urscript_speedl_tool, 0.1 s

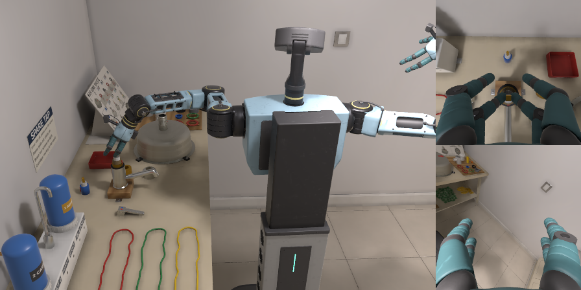R 732 456 1481, -34 53 77, 69 -42 59, 112, tips 19 -66 131, 19 66 131, -19 66 131, -19 -66 131. L -409 795 1363, -55 84 -2, -4 0 100, 44, tips 18 30 131, 19 -30 131, -19 -10 130, -19 11 130. Base. Camera 1808, 0 49 87, 100 0 0

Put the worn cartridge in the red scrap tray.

speedl(in_tool([0.000, 0.000, 0.000, 0.00, 0.00, 0.00]), a=5) # right
rq_move(0) # right
set_thumb([0.000, 0.000, 0.000]) # right
set_index([0.000, 0.000, 0.000]) # right
set_middle([0.000, 0.000, 0.000]) # right
set_ring([0.000, 0.000, 0.000]) # right
speedl(in_tool([0.039, 0.000, -0.056, 0.00, 0.00, 0.00]), a=5) # left
rq_move(156) # left
set_thumb([0.000, 0.000, 0.000]) # left
set_index([0.000, 0.000, 0.000]) # left
set_middle([0.000, 0.000, 0.000]) # left
set_ring([0.000, 0.000, 0.000]) # left
set_base([0.000, 0.000, 0.00])
